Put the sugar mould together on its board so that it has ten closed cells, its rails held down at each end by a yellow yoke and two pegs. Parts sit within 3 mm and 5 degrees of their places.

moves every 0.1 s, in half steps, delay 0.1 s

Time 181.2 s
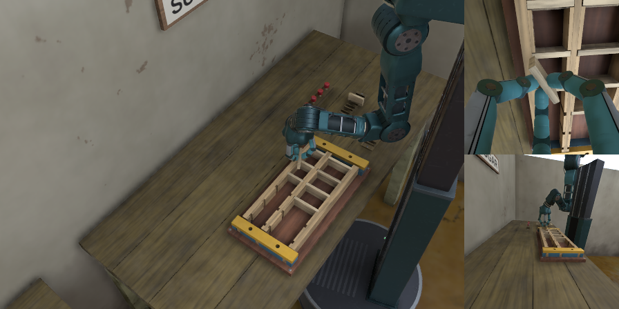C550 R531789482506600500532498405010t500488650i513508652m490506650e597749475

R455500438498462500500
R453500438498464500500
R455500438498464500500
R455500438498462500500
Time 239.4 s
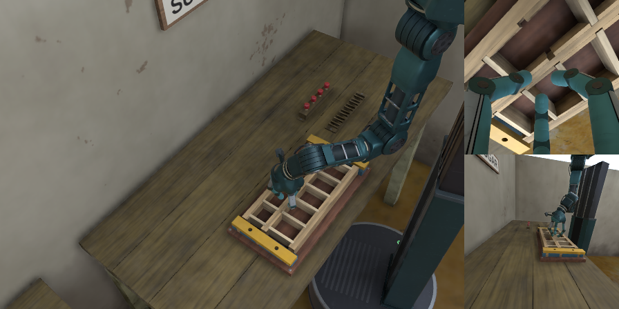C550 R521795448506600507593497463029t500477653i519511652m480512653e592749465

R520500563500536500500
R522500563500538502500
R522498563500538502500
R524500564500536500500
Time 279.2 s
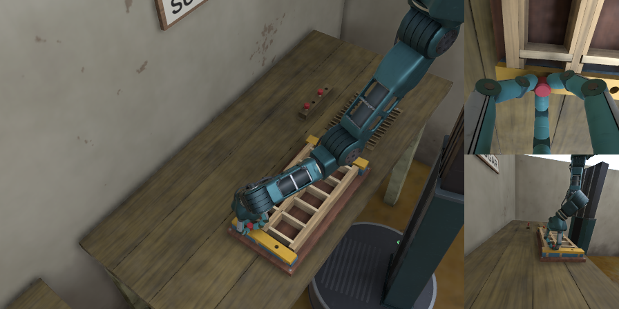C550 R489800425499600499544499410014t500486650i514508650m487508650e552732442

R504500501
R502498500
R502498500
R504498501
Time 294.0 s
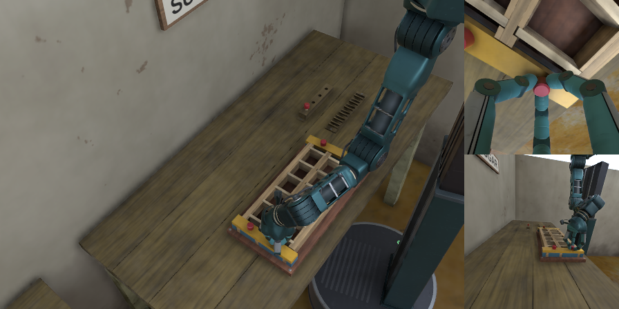C550 R509800409498600498583500444014t500485651i513507651m487508651e572742444

R500532500t500523487i471483479m529483478
R500516500
R500500500
R500498500
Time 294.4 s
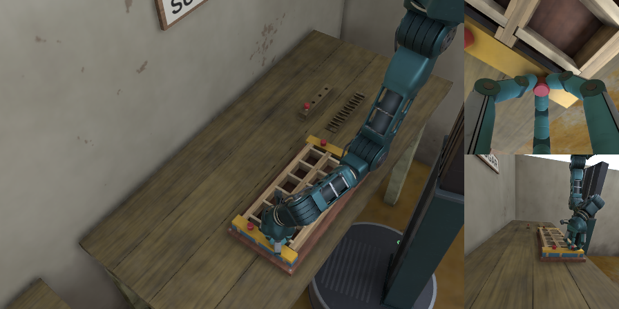C550 R509800409499600498583500444014t500485651i513507651m487508651e572742444

R502498500
hold
hold
Rt500518490i477487484m523487484
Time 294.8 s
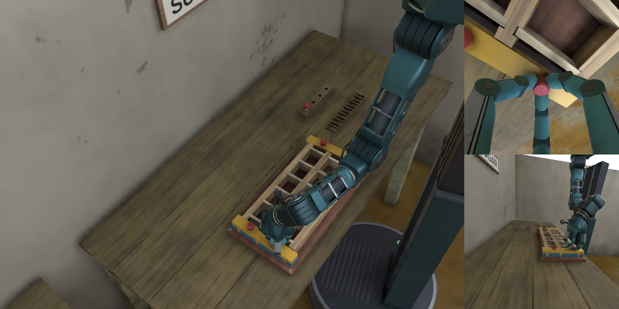C550 R509799409500600498583499444014t500484651i513507651m487508651e573743445

R500498500t500506497i492495496m509495496
Rt500499500i501500500m499500500
R500498500t500499500
Rt500499500i501501500m499501500
Rt500498499i501501499m499501499
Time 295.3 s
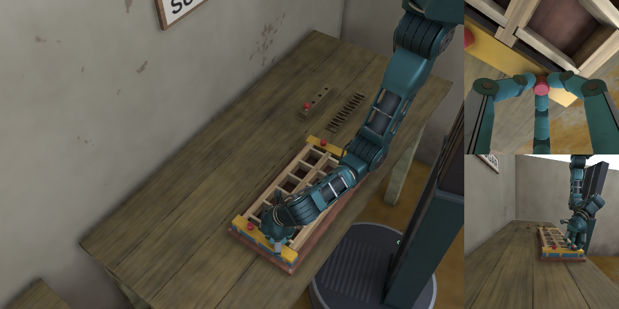C550 R509799409500600498583499444019t500482652i515509652m485509652e573743445

Rt500495500i505503500m496503500
Rt500494500i505503500m495503500
Rt500496501i505503501
Rt500498501
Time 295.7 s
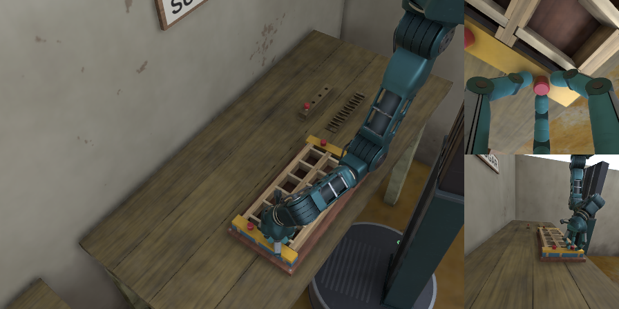C550 R509799409500600498583499444029t500477651i519511652m480511652e573742445

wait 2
R500498500
R500492500
R500484500
R500474500
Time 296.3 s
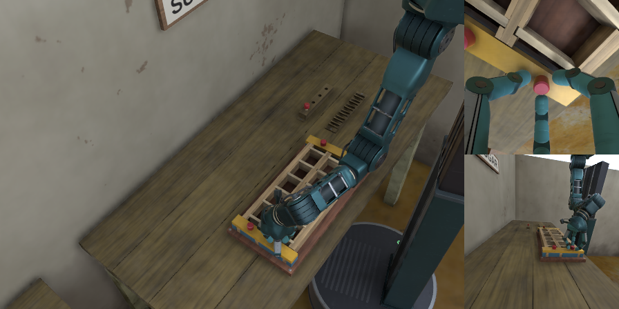C550 R509798409500600498583499444032t500476652i521512652m479512652e573742445

R500470500
R500474500
R500484500
R500492500
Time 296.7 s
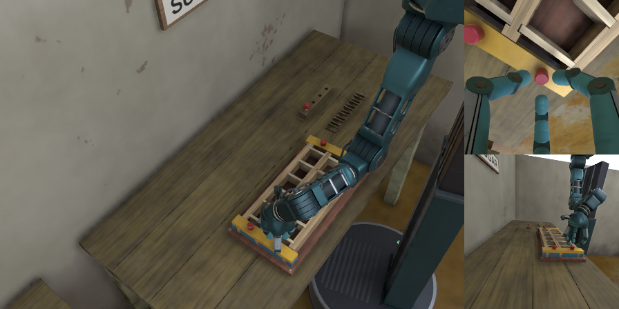C550 R509793409500600498583499444032t500476652i521512652m479512652e572742444

hold
hold
hold
B496500500
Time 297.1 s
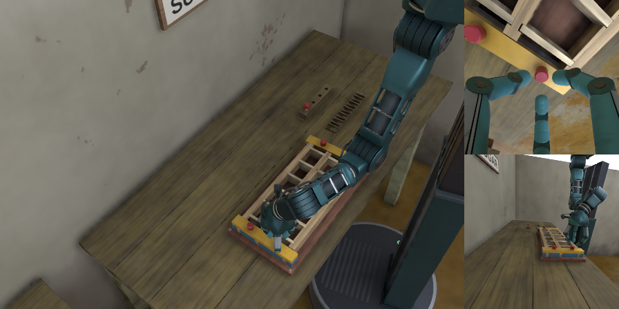C550 R509792409500600498583499444032t500476652i521512652m479512652e572742444

B484500500
B468500501
B455500501
B449500502
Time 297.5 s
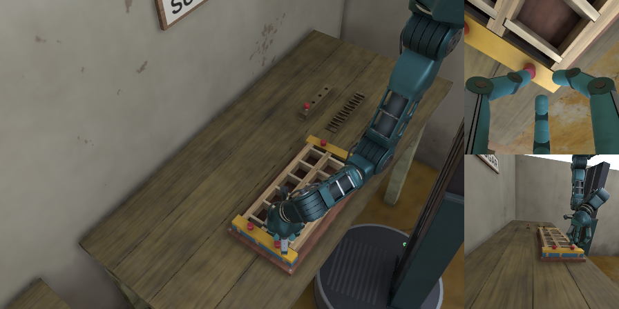C550 R516792406501600498583498444032t500476652i521512652m479512652e578742442

B450500502
B458500501
B472500501
hold
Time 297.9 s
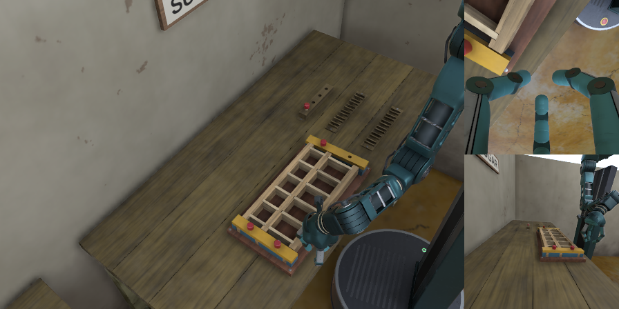C550 R537791396499600499583500444032t500476652i521512652m479512652e597742433

hold
hold
hold
hold
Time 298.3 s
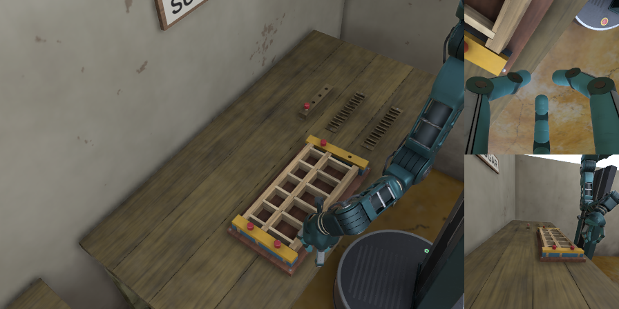C550 R536792397500600498583499444032t500476652i521512652m479512652e600742432

hold
hold
hold
hold
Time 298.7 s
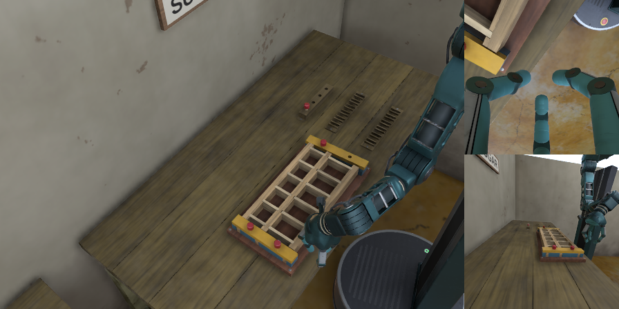C550 R537792396500600498583499444032t500476652i521512652m479512652e600742432

hold
R502498513500502500500
R504498529500506500500t500503499i496498499m504498499
R507498560500512500500t500501500i499499500m501500500
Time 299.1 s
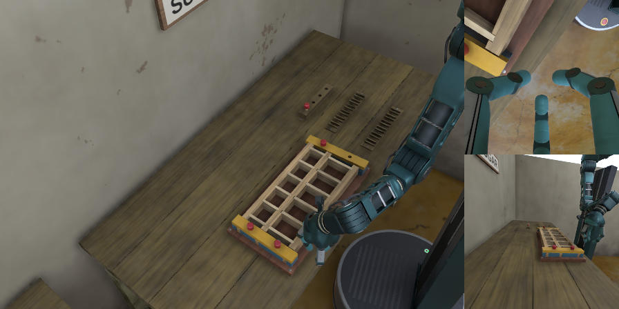C550 R537792398500600498582499443032t500476652i521512652m479512652e600742433

R507496587500516500500t500503499i496498499m503498499
R506496603500518500500t500499501i501501501m499501501
R507496609500520500500
R509496610502522500500
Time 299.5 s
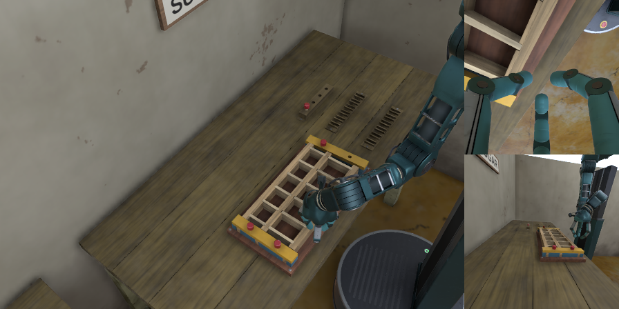C550 R538791417500600498575499434028t500477652i519511652m481511652e605746441

R511498610502522500500
R509498610502520498500
R509498610502520498500
R507498609502520500500
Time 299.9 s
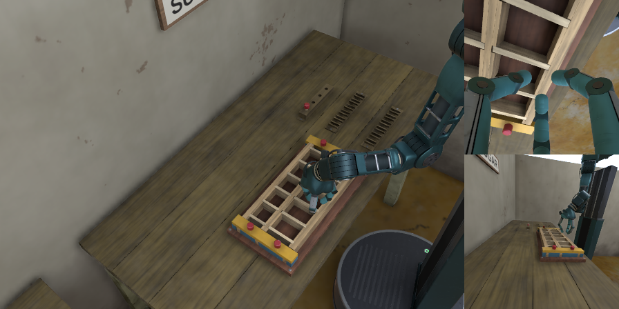C550 R540790441500600498564499423030t500476653i520512653m480512652e611748450

R509500610502522500500
R509500610502522500500
R509500610502520500500
R507500609502520500500
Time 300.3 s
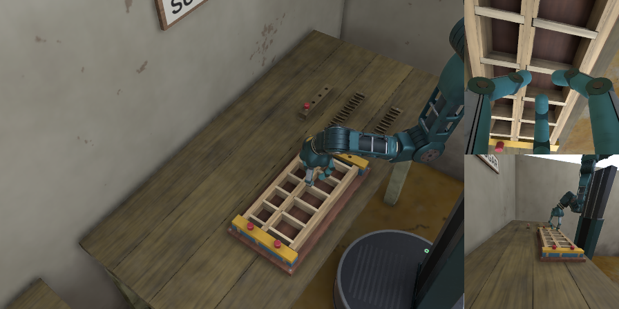C550 R542790464499600498551499414030t500476653i520512653m480512652e615749455

R507500609502520498500
R507500611502520498500
R509500612502522500500
R507500611502522500500
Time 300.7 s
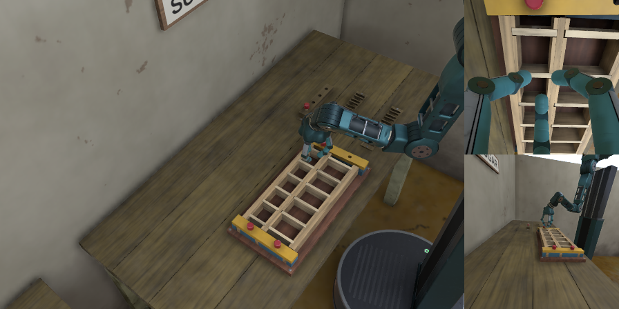C550 R543790488500600499537499407030t500476653i520512653m480512652e613749458

R507500609502520500500
R507500609502520500500
R509500610502522500500
R509500610502522498500
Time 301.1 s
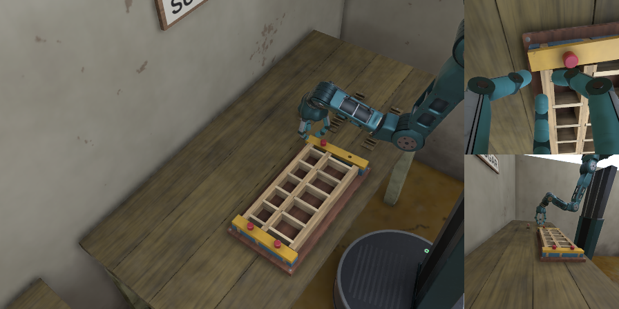C550 R545790512499600499522499402031t500476653i520512653m480512652e608747465

R507500609502520498500
R507500609502520500500
R507500609502520500500
R508504607502520500500
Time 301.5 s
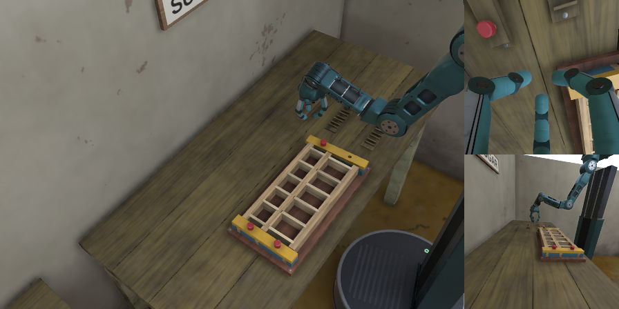C550 R547791536499600499507499400031t500476653i520512653m480512652e600743476

R509512602500520500500
R507522581500516500500
R503530556502510500500
R501530529
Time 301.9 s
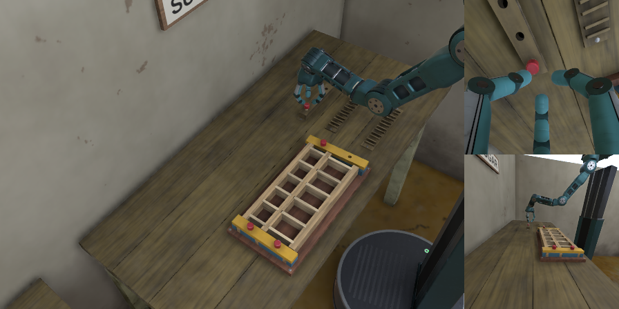C550 R548794555500600498494498400031t500476653i520512653m480512652e593736490

R500522508502502500500
R500512498
hold
hold
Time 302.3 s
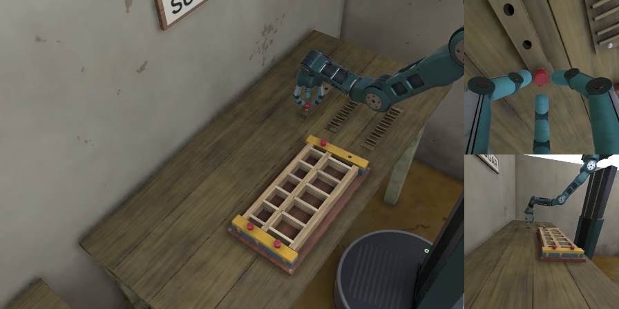C550 R548798558499600499492499400031t500476653i520512653m480512652e592734492

hold
R500506500
R498512500
R498520500502500498500
R498524502
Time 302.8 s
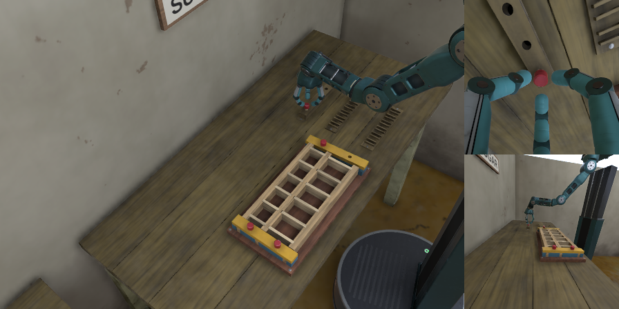C550 R548800558499600499492499400031t500476653i520512653m480512652e592734492

R498522502
R498514502
R500506500
hold
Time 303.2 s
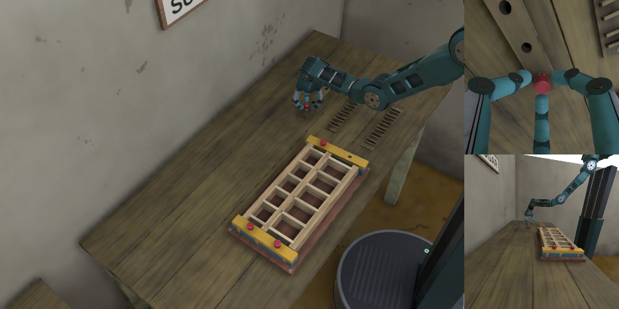C550 R548804558500600500492500400031t500476653i520512653m480512652e591733493

hold
Rt500504500i497498500m502499500
Rt500506500i495497500m504498500
Rt500506500m504497500
Rt500506500i495497500m504497500
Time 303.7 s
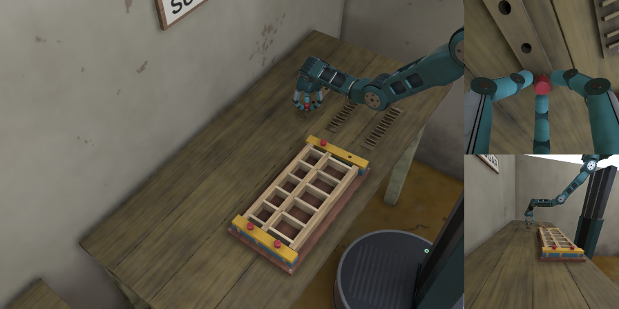C550 R548804558500600500492500400026t500480653i518510653m481511653e591733493

Rt500505500i496497500m504497500
Rt500501499i498499499m501499499
Rt500508496i489494494m510494495
Rt500514492i482489488m518490489
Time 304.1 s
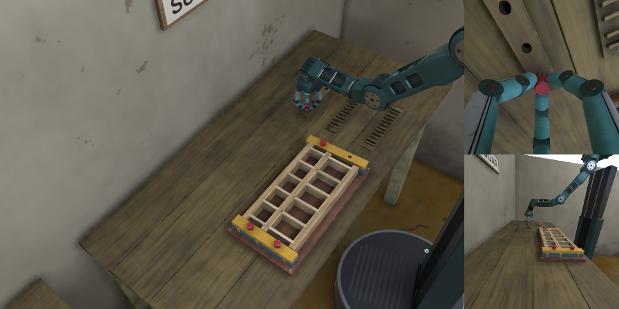C550 R548804558500600500492500400018t500484653i515509653m484509653e591733493

R500498500t500515492i481489488m519489488
R500486500t500515492i481489488m519489488
R500472500t500516492i479488487m521488487
R500454498t500517491i478488486m522488486
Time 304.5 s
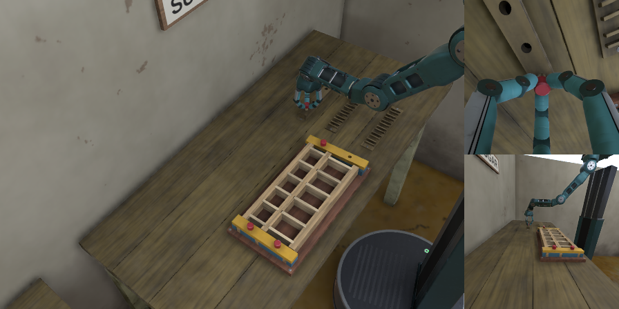C550 R548803558500600500492500400015t500485652i514508652m485508652e591733493

R500440498
R500448500
R500468500
R500484500
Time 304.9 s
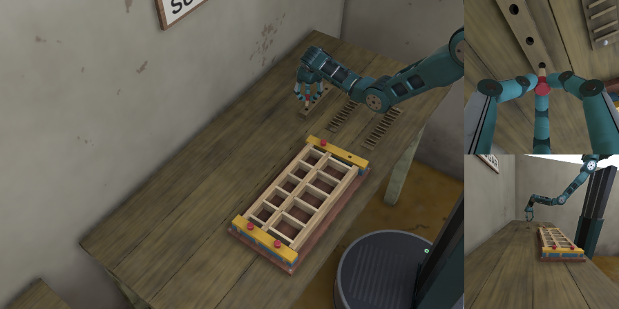C550 R548792558500600501492501400015t500486652i514508652m485508652e592734492

hold
hold
hold
R500488500
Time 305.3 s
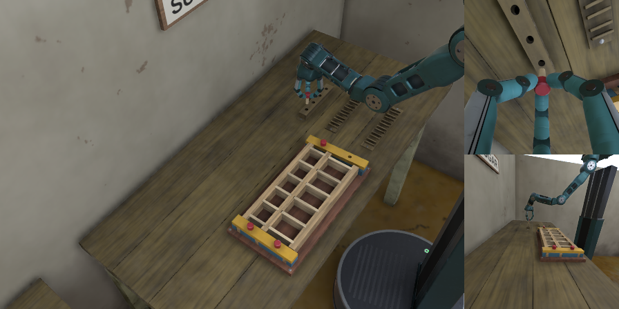C550 R548790558500600500492500400015t500486652i514508652m485508652e592734492

R501476496
R508462479
R519456457498500500500
R530466432
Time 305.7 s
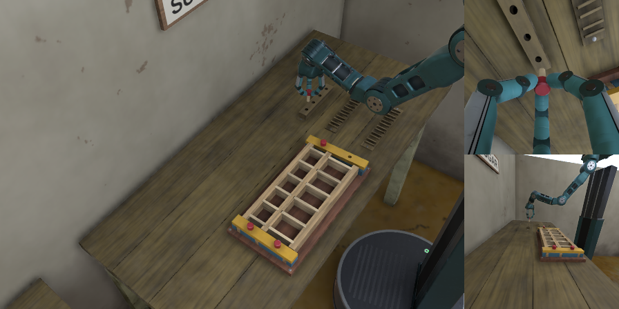C550 R549784555500600500492500400015t500486652i514508652m485508652e593735491

R537482414
R539494404
R539498404
R539502404
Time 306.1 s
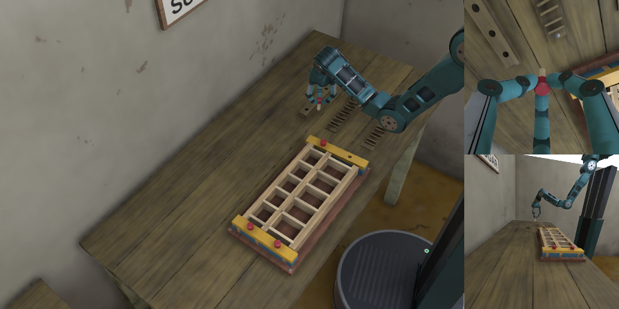C550 R557780537500600500492500400015t500486652i514508652m485508652e601743479

R541502404
R541502406496500499500
R539502406
R539502404
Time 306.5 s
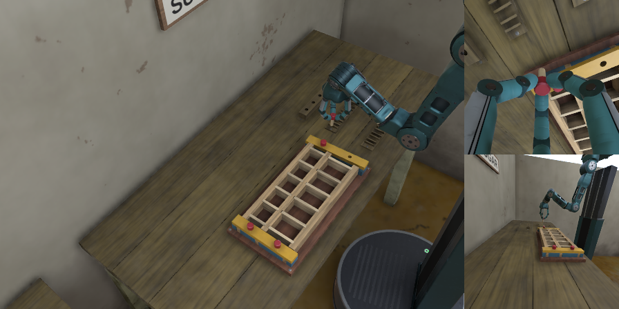C550 R565780516500600499492499400015t500486652i513508652m485508652e612748465

R539504406
R538512412
R532520421
R523528445
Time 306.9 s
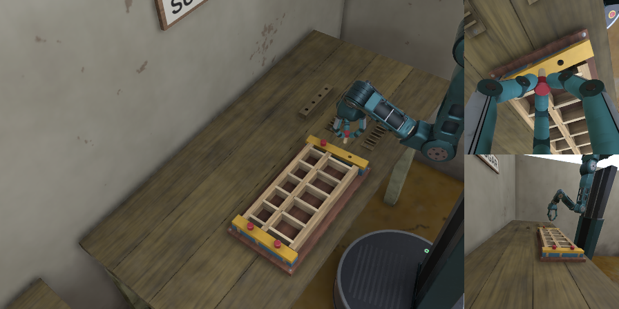C550 R574782497500600499492499400015t500486652i513508652m485508652e626750456

R512534470
R505532487
R501522496
R500510500
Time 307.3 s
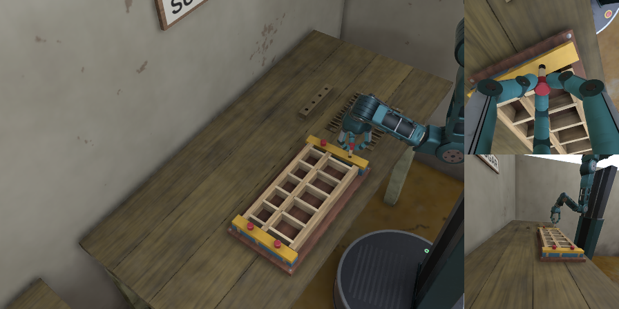C550 R576788490500600499492499400015t500486652i513508652m485508652e635749453

hold
R500500500
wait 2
R500504500500498500500
R500508500
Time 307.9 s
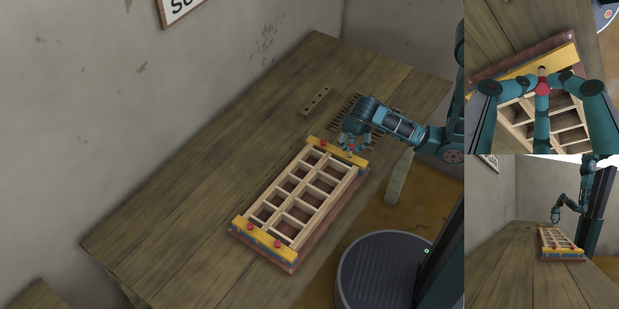C550 R576789490500600499492499400015t500486652i513508652m485508652e635749453

R502510500
R502510500
R500512500
R498512498t500516491i478488485m522488486
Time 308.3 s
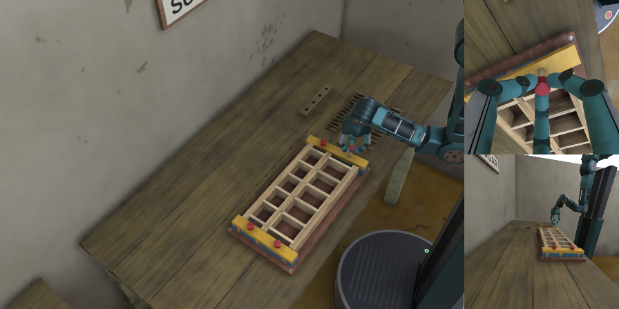C550 R577791490500600499493499400015t500486652i513508652m485508652e636749452

R497512495i478489485m522488486
R495512493i478489486m522488486
R495512495i477488485m523488485
R496512497t500517491i477488485m523488485
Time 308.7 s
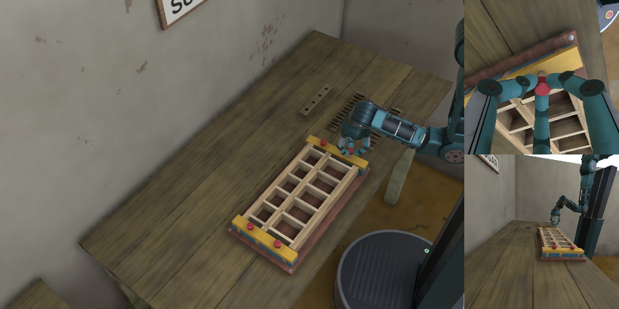C550 R576794490500600499493499400015t500486652i513508652m485508652e636749452

R498514500i477488485m523488485
R500518500i476488485m524487485
R500524500i476488485m523488485
R500528498i476488485m524487485
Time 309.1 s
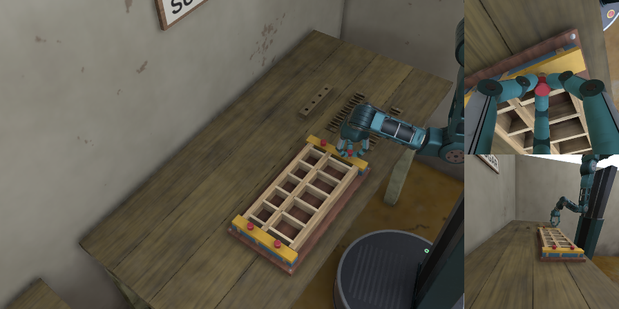C550 R575796489500600499493499400015t500486652i513508651m486508651e636749452

R500532498i476488485m524487485
R500532500i476488485m524487485
R500532500i476488485m524487485
R500530498t500518490m523487485
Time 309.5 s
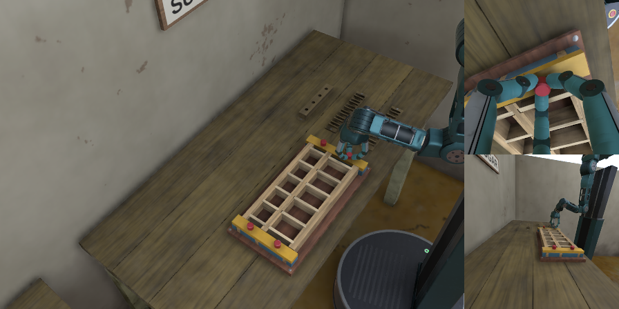C550 R575800489500600499493499400014t500486651i513508651m486508651e637749452

Rt500519490i476486484m524486485
R500526500t500520489i474485483m525485483
R500512500t500521488i473484481m527485482
R500500498t500522487m527484481
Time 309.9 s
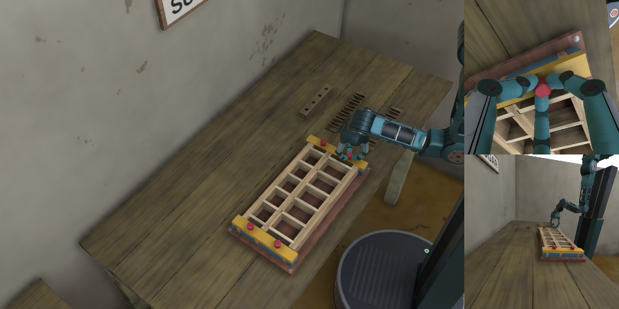C550 R576800489499600499493499400014t500486651i513508651m486508651e637749452

R500498500i472484480
hold
hold
Rt500516491i479488486m521488487
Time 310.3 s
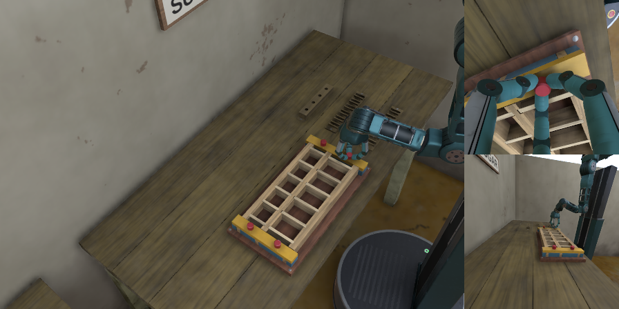C550 R575799489500600499493499400014t500486651i513508651m486508651e637749452

Rt500506497i492496496m508496496
R500498500t500499500i501500500m499500500
Rt500499500
Rt500499500i501501500m499501500
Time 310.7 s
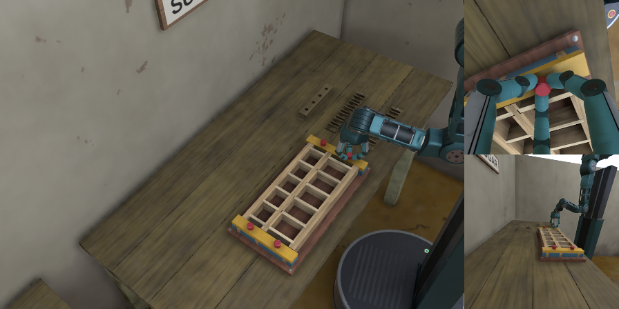C550 R576799489500600499493499400017t500485652i514508652m485509652e637749452

Rt500498500i501501500m499501500
Rt500494500i504503500m496503500
Rt500493500i505503500m494503500
Rm496502500
hold
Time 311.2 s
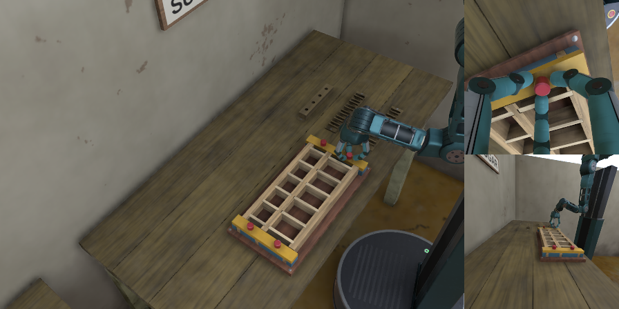C550 R576799489500600499493499400030t500477652i519511652m479512652e637749452

Ri501501501m500500501
Rt500499501
R500496500
R500488500
R500476500
